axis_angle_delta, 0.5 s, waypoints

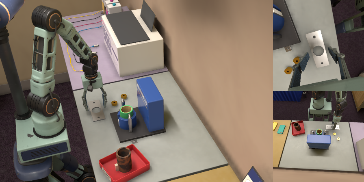R 268 191 38, -1 0 -100, -100 1 1, 81. Base. Camera 110 -1371 1279, 19 78 -60, 96 -27 -5

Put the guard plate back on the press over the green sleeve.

position: 0.0 0.0 -1.5; rotation: 0.60 -0.74 -0.29 0.1
base: 0.0 0.0 0.0
